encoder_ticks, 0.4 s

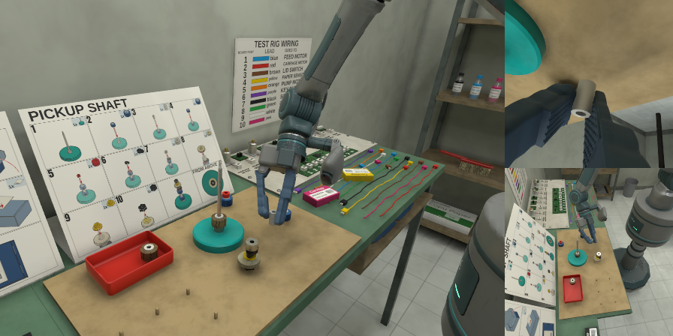R joints 7 48 108 49 53 -151, 512 92 877, -15 63 -76, -97 -23 0, 14. Torso joints 221. Base. Camera 283 630 1248, 43 -80 -41, -87 -50 6
2128,2589,3274,2611,2650,334,14,221,0,0,2048

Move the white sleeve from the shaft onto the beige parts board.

2129,2623,3270,2627,2627,305,9,221,0,0,2048
